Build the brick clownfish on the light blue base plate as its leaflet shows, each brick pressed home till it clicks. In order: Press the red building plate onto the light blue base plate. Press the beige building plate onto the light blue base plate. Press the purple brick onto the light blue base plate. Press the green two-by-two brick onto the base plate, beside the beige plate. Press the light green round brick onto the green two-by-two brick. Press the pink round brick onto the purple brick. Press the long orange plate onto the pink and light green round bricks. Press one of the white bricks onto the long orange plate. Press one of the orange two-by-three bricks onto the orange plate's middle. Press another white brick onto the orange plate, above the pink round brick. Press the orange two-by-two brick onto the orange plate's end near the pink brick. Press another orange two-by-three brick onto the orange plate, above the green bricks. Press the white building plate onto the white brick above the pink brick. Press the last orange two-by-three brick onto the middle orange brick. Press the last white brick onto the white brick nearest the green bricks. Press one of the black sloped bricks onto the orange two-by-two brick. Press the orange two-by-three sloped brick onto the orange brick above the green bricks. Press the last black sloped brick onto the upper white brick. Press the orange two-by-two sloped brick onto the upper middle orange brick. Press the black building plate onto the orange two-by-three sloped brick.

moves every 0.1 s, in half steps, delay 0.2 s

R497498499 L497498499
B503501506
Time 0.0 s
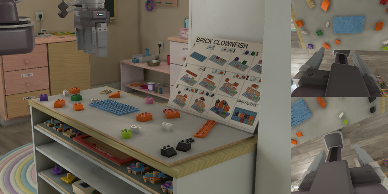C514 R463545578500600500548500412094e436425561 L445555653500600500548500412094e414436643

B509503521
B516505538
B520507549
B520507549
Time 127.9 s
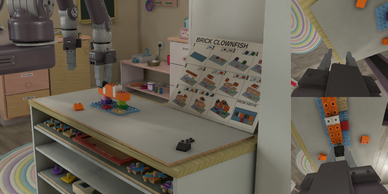C514 R460589667500600500424500435030e445479625 L423581708500600500502500400046e402462682

R498498496
hold
hold
R500494496 L502496495
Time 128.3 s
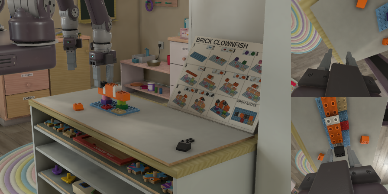C514 R460589667500600500424500435046e445478624 L423581708500600500502500400046e402462682

R502484495 L514498493
R506474488500502500500 L531498490
R516470470500510500500 L562498481
R527472447500516500500 L592498473
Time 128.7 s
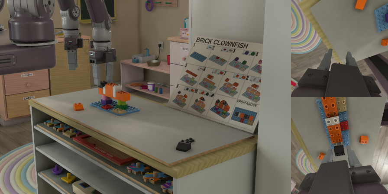C514 R461586666500600500424500436046e445476623 L426581707500600500502500400046e404463681

R543482419500524500500 L614502465
R555492398500530500500 L628508462
R562498385498534501500 L623526465
R564500380497536499500 L607548468
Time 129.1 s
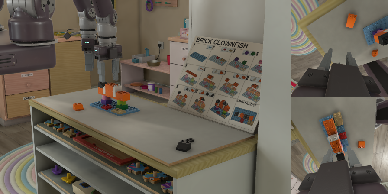C514 R469582651500600501414500449046e451468614 L449582701499600500502500400046e417469675

R564500380497536499500 L577564476
R564498380499536498500 L546570484
R564498380499538498500 L521554492
R563498378497538499500 L505534497
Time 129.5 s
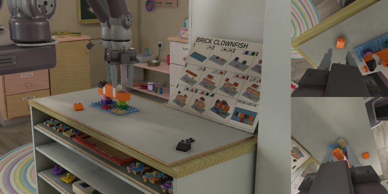C514 R484582625500600501403500474046e461463601 L467594696499600500502500400046e428485672

R563498378497536499500 L499516498
R564500380497536499500
R566500379497538499500
R567500381497538499500
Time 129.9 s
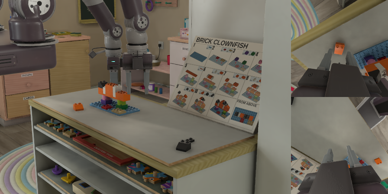C514 R497582600500600501400500502046e471461585 L468599696500600500502500400046e429489673

R567498381497536499500
R564500380497536499500
R566502379497536499500
R565508382497536499500
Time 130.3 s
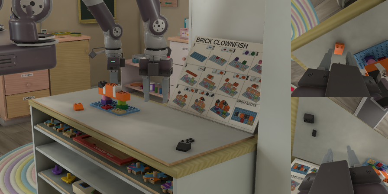C514 R512582574499600501404499529046e480463568 L468599696500600500502500400046e429489673

R557524392497534499500
R548542410497528499500
R534556437497520499500
R521562461498512496500
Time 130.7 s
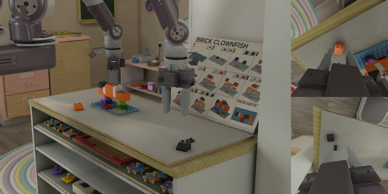C514 R524587551499600501414499551046e487471554 L468599696500600500502500400046e429489673

R509550482
R502530495
R497514499
hold
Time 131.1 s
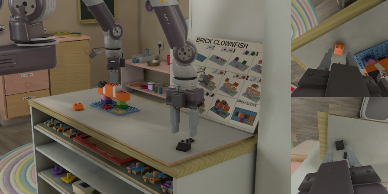C514 R527598546500600501417500556046e491481551 L468599696500600500502500400046e429489673

R498498501500500500500
R498498501
hold
hold
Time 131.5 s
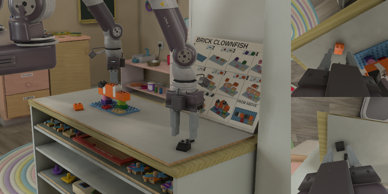C514 R527599546500600500417500556046e491481551 L468599696500600500502500400046e429489673

hold
R496496502 L496498502
R495496503 L495498504
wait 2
R498498501
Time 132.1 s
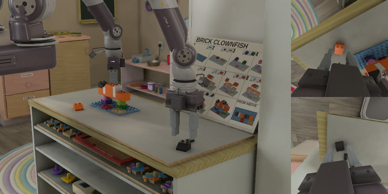C514 R527599546500600500417500556046e491481551 L467599696500600500502500400046e429489673

hold
L497502499
L497510499
L497520499
L497526499
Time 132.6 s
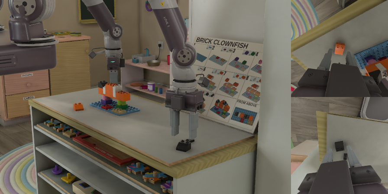C514 R527599546500600500417500556046e491481551 L467600696500600500502500400046e429490673

L498528501
L498524501
L496518500
L498510501
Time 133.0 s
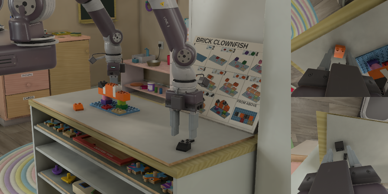C514 R527599546500600500417500556046e491481551 L467606696500600500502500400046e430495674

L498504501
hold
hold
L497498499500500500460
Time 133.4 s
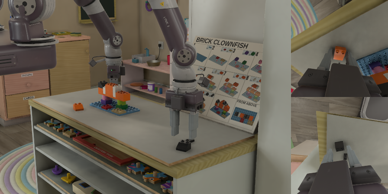C514 R527599546500600500417500556046e491481551 L468608696500600500502500400046e430497674

L497498499500500500460
L497498499500500500460
hold
hold
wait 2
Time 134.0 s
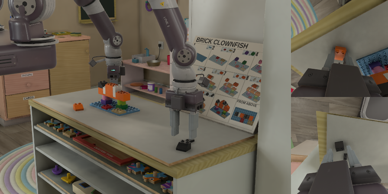C514 R527599546500600500417500556046e491481551 L467608696500600500502500400031e430496674

hold
L497486495500492500500
L500472487500482500500
L505448473500468500500
L508428461500452500500
L509416449500438500500
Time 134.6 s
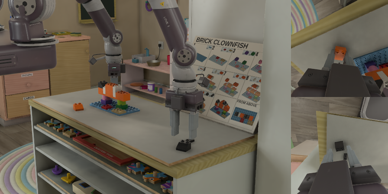C514 R527599546500600500417500556046e491481551 L468602693500600500515500401031e430491671

L509418440498430501500
L510430438498424501500
L512448438498422501500
L512472438497424499500
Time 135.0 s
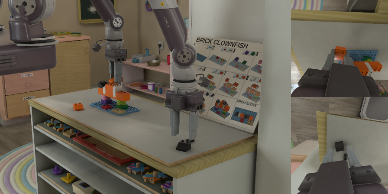C514 R527599546500600500417500556046e491481551 L471585681500600501561501421031e429476662

L512490438499424498500
L511496437500424500500
L510498438498424501500
L510498438499424498500
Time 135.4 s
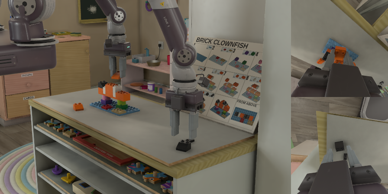C514 R527599546500600500417500556046e491481551 L474582667500600501594500467031e430472654

L511498439499424498500
L511498439499424498500
L511498439500424500500
L510498446500432500500
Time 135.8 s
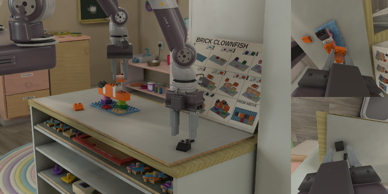C514 R527599546500600500417500556046e491481551 L476582654500600500597500524031e432472646

L508498456497444499500
L505500469497462499500
L502500481499476498500
L500506491
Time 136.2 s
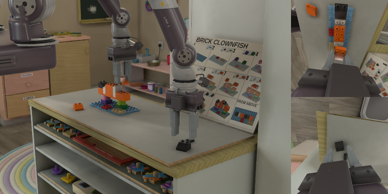C514 R527599546500600500417500556046e491481551 L479582644499600500579500561031e433472640

L498510496
L498508501500500500500
L496502502
hold
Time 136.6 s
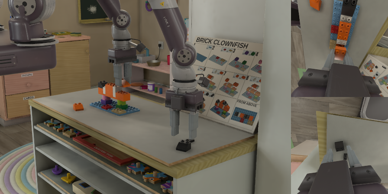C514 R527599546500600500417500556046e491481551 L479584643500600500576500565031e434474639

hold
L496504502
L496510502
L496516502
L498518501
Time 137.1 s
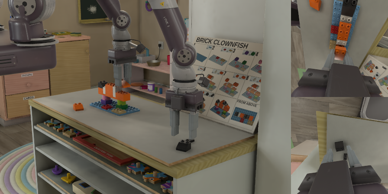C514 R527599546500600500417500556046e491481551 L479585643500600500576500565031e434474640

L496514502
L495508503
L496504502
L496504502
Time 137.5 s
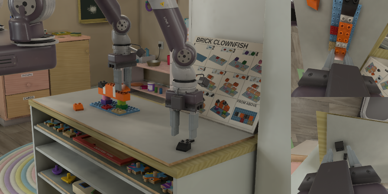C514 R527599546500600500417500556046e491481551 L479588644500600500576500565031e435477640

L496502500
L495500498
L497502499
hold
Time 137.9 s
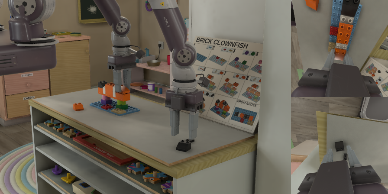C514 R527599546500600500417500556046e491481551 L478589644500600500576500565031e435477640

L498506501
L498512501
L498516501
L498518501
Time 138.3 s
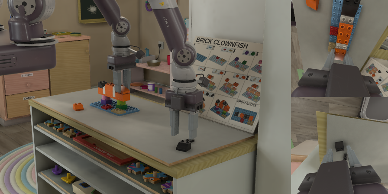C514 R527599546500600500417500556046e491481551 L478590644500600500576500565031e436478640

L498518501
L498516501
L498518501
L498520501
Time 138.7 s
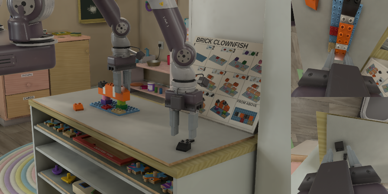C514 R527599546500600500417500556046e491481551 L478590644500600500576500565031e436479640

hold
hold
R501506502 L498510501
R501514502 L498500501
R498522501 L498498501
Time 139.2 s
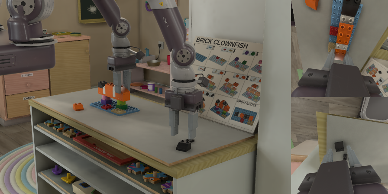C514 R527599546500600500417500556046e492482551 L478590644500600500576500565031e436479640

R496526500 L498498501500500500515
R496526500 L496498500
R497520499
R496514500
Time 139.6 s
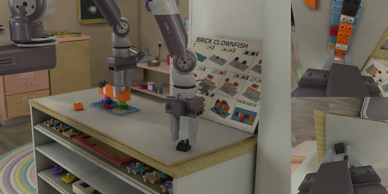C514 R527604546500600500417500556046e493487551 L479590644500600500576500565045e436478640

R498506501
R498502501
hold
hold
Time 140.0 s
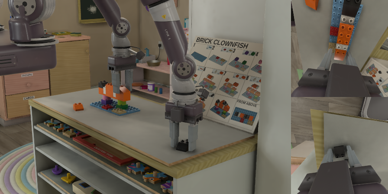C514 R527607546500600500417500556046e494489551 L478590644500600500576500565046e436478640

R498498501500500500460
R498498501500500500460
R497496499500500500462
R496496500
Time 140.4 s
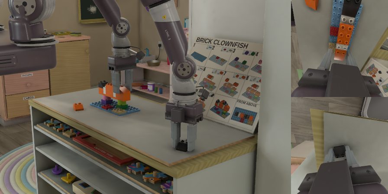C514 R527608546500600500417500556031e494489551 L478590644500600500576500565046e436478640

hold
hold
R498498501
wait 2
R490486512500496500500 L497488499
R483468528500490500500 L496476500
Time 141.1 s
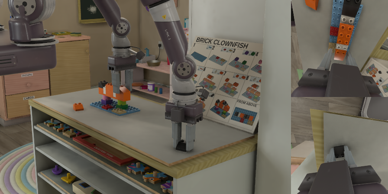C514 R527607546500600500417500556031e493489551 L478590644500600500576500565046e436478640

R469444555500480500500 L488460503
R457424581500472500500 L476454510500502500500
R445412602500464500500 L454464516500506500500
R439412616501460502500 L431480522500508500500
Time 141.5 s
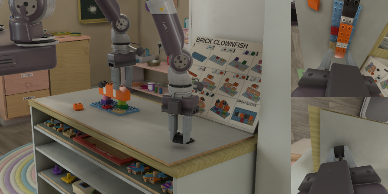C514 R523599555500600500411500546031e489477559 L477584644500600500576500565046e433471640

R432428622501458502500 L408492531500510500500
R433446624501456502500 L392496534500514500500
R435468623501456502500 L385498538501516502500
R435486623502456504500 L381500540501516502500
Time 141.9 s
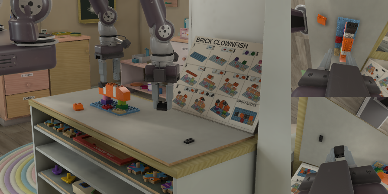C514 R510583580501600499402501518031e477462575 L461581650501600500581500559046e424462645

R435496623504456503500 L381500538501514502500
R434498625503458501500 L384498536501514502500
R434498625503458501500 L398498532501512502500
R434498625503456501500 L416500528499510503500
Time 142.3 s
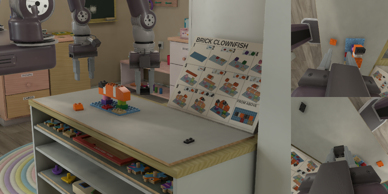C514 R496580606500600499401500486031e468461592 L436581658501600500587499550046e414456652

R435500623503456501500 L441500520499508503500
R437500622503458501500 L463500511
R442498610501462502500 L484500503500502500500
R450498593501466502500 L496498500
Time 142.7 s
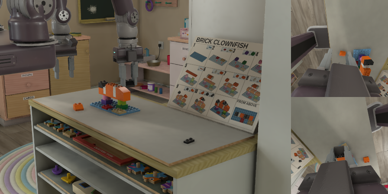C514 R483580633501600499411500455031e458464607 L420580663500600500590500543046e409455657

R463500567504476503500
R478502542503486501500
R490506520503492501500
R495512504
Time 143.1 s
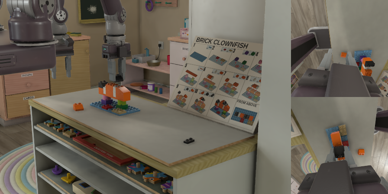C514 R474580651500600500422500437031e452467614 L419580663500600500590500543046e408455658

R499508498
hold
hold
hold
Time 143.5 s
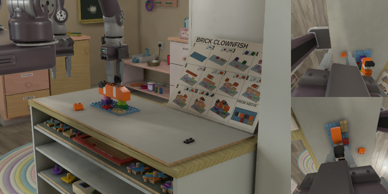C514 R473582652500600500424500435031e453469615 L419580663500600500590500543046e408455658

hold
hold
R501500497 Le512500503
hold
L501500497
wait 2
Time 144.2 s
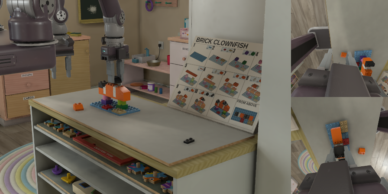C514 R473582652500600500424500435031e453469615 L419580663500600500590500543046e409455658

R499502498
R499506498
R499506498
R500504500
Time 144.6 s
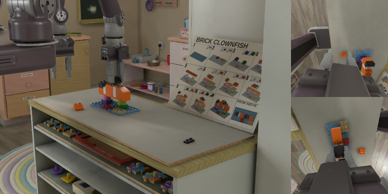C514 R473582652500600500424500435031e453470615 L419581663500600500590500543046e409455658

R502504499
R502504499
R497502499
hold
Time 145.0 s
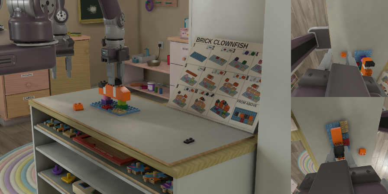C514 R473584652500600500424500435031e453471616 L420581663500600500590500543046e409455658

R496498497
R499498494
R500500496
R499502498
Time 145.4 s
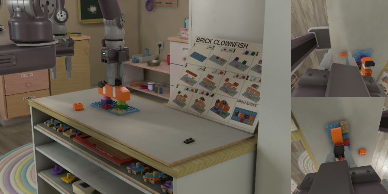C514 R473584652500600500424500435031e453471616 L420581663500600500590500543046e409455658

R500506500 L499498498
R500510500
R500514500
R500516500
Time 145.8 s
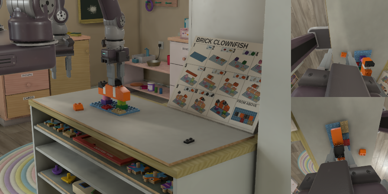C514 R473584652500600500424500435031e454471616 L419581663500600500590500543046e409455658

R500512500
hold
hold
R500506500
R500500500500500500515
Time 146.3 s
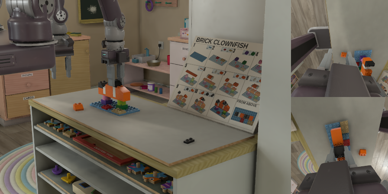C514 R473585652500600500424500435031e454472616 L419581663500600500590500543046e409455658

R500498500
hold
R496496497
R497494495 L498498496
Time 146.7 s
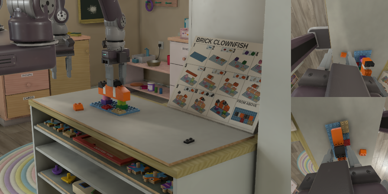C514 R474585652499600500424499435046e454472616 L420581663500600500590500543046e409455658

R505486487 L506498490
R515474475 L518500482
R531456454 L536510469
R546446429500498500500 L553522459
